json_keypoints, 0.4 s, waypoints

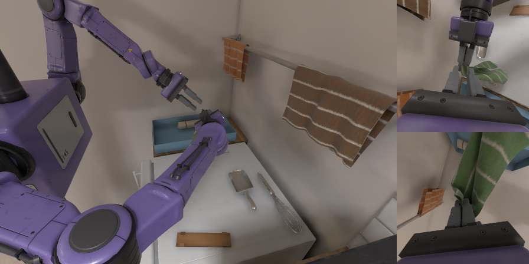R 592 52 304, 20 96 -17, -86 9 -51, 7. L 546 58 352, 71 -27 -65, -67 1 -74, 22. Base. Camera 430 -536 644, 16 81 -57, 98 -22 -2
{"right": {"points": [567.6, -63.3, 324.2, 603.7, 51.2, 310.8, 580.6, 53.7, 297.0]}, "left": {"points": [460.3, 90.1, 430.2, 531.5, 58.2, 336.7, 559.6, 57.7, 367.7]}, "base": [0.0, 0.0, 0.000]}

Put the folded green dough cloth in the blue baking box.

{"right": {"points": [556.2, -58.1, 333.2, 592.0, 56.3, 319.2, 569.8, 58.9, 306.7]}, "left": {"points": [459.9, 90.3, 430.6, 531.2, 58.5, 337.1, 559.3, 57.9, 368.1]}}
